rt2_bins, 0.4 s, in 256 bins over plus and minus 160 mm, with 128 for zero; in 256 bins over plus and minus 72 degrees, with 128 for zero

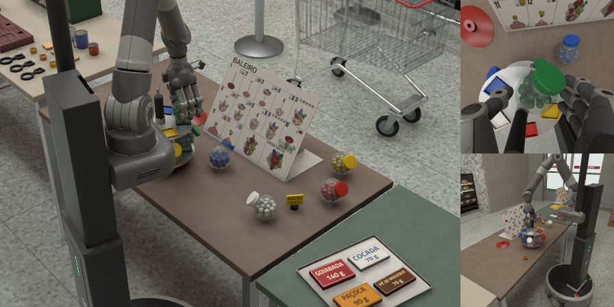R 367 332 223, 2 -4 -100, 6 -100 4, 92, tips 0 -59 176, 30 56 178, 0 56 178, -30 56 178. Base. Camera -460 -1587 1493, 38 72 -58, 88 -47 -1

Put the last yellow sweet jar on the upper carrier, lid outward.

0 128 128 151 128 128 128 114 128 130 128 128 126 128 128 126 128 128 127 128 128 128 128
